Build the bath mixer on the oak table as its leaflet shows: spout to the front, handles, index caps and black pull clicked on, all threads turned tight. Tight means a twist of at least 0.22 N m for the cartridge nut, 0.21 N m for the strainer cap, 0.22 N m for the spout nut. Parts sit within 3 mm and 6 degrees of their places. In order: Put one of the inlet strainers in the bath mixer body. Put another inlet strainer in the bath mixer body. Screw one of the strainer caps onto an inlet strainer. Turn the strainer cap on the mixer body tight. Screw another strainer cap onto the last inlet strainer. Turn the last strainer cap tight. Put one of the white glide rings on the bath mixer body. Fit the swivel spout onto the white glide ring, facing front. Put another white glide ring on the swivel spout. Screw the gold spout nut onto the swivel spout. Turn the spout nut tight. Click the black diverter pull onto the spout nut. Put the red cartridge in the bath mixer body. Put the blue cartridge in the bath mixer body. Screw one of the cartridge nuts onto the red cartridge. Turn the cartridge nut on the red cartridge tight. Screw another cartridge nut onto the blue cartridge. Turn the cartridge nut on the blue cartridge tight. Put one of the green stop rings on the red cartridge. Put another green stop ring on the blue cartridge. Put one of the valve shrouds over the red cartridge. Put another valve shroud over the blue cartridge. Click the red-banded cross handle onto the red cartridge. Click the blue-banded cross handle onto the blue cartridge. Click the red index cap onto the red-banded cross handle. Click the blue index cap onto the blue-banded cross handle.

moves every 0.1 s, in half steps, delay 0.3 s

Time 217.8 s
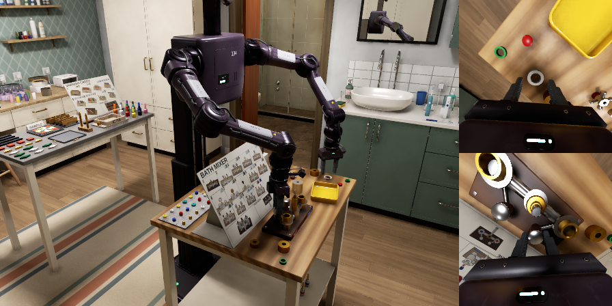C523 R545689548500600500501500400032e481589524 L620696643500600500403500478052e590571684

R497504499500612500500
R497504499500612500500
R497504499500612500500
R497504499500612500500
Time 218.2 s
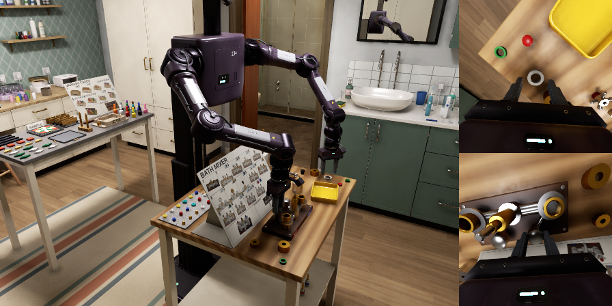C523 R545689548500600500433500426032e479594525 L620696643500600500403500478052e590571684

R496504498500612500500
R496504498500612500500
R496504498500612500500
R496504498500612500500
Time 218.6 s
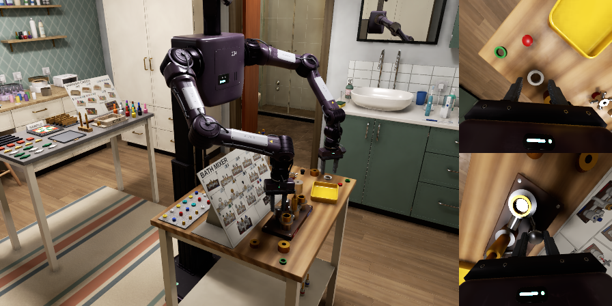C523 R545689548500600500401500511032e475601529 L620696643500600500403500478052e590571684

R496504498500612500500
R496504498500612500500e497518518
R496504498500612500500
R496504498500612500500
